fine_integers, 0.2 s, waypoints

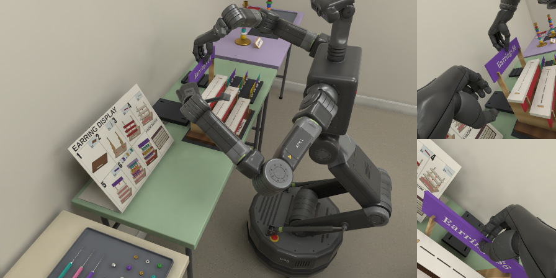R 532 68 317, 6 4 -100, 99 15 7, 2, tips 14 38 124, 21 56 125, 4 54 125, -13 52 122, -28 53 109. L 457 310 289, 17 -52 -83, -59 62 -52, 30, tips 15 -25 125, 21 -70 126, 4 -69 125, -13 -70 121, -28 -72 109. Base. Camera 33 1216 977, 29 -70 -66, -92 -38 0
53205,6753,31709,20376,23682,1135,152,1436,3827,12382,2109,5552,12482,356,5407,12521,-1273,5160,12188,-2771,5255,10925,45686,30962,28918,10134,-28168,9023,2998,1490,-2459,12455,2086,-6966,12556,360,-6949,12519,-1300,-7024,12149,-2753,-7174,10916,0,0,0

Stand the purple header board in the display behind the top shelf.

53266,6786,31357,20376,23694,1089,0,1328,4853,12019,2071,4934,12253,387,5240,12360,-1190,4962,12082,-2764,5251,10926,45699,30962,28917,10134,-28164,9029,3075,1501,-2440,12457,2087,-6953,12498,362,-6955,12516,-1298,-7030,12146,-2748,-7151,10916,6,19,1
